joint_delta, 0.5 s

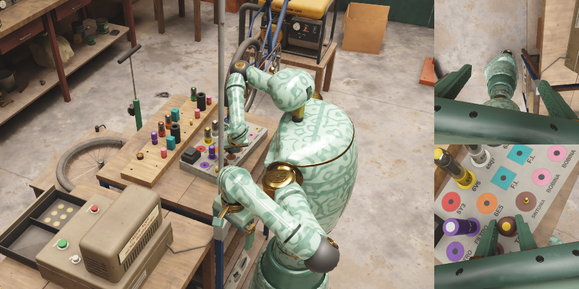R joints 106 23 -116 134 -148 126 127, 346 -180 98, 27 -48 -83, -87 -50 0, 29. L joints 84 126 -37 131 -118 153 -163, 152 452 334, 0 -1 -100, 90 -43 0, 110. Torso joints 345. Base. Camera -83 1302 1390, 24 -73 -64, -95 -31 0

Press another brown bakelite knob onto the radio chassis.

R487500489496486492507471 B500500500
